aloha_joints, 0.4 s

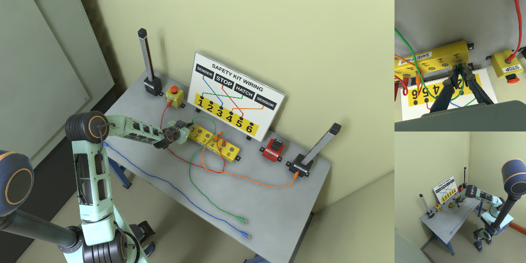R joints -67 54 -36 114 -18 -24 51, 559 332 893, 64 27 -72, -38 93 0, 13. Torso joints 412. Base. Camera 197 -212 2088, 28 37 -89, 81 -58 1
[-1.165, 0.940, -0.635, 1.996, -0.311, -0.423, 0.886, 0.09, 0.412, 0.000, 0.000, 0.000]

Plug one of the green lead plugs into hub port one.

[-1.166, 0.932, -0.635, 1.998, -0.314, -0.418, 0.886, 0.30, 0.413, 0.000, 0.000, 0.000]
